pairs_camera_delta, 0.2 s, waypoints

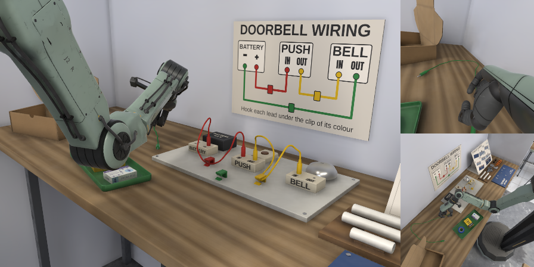R -176 -6 1179, -35 88 32, -2 -35 94, 11, tips 22 34 129, 23 77 130, 8 52 89, -14 48 79. Camera 377, 0 -96 -29

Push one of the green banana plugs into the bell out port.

position x=+6 y=-1 z=-6 rotation rx=+4.5 ry=-8.8 rz=-8.9 grip=-3 thumb thumb_x=+0 thumb_y=+1 thumb_z=+0 index index_x=+0 index_y=+1 index_z=+0 middle middle_x=-1 middle_y=+0 middle_z=+1 ring ring_x=+0 ring_y=+0 ring_z=+1
